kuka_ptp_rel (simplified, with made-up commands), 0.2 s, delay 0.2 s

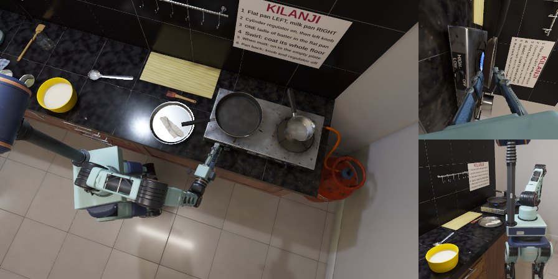R joints 27 54 6 112 98 74 -99, 586 68 978, 57 81 -15, -23 33 92, 27. Torso joints 394. Base. Camera 488 -250 2244, 5 28 -96, 98 -18 0

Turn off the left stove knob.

PTP_REL {A1 1.71, A2 5.14, A3 1.45, A4 -0.02, A5 5.30, A6 1.53, A7 -0.01}
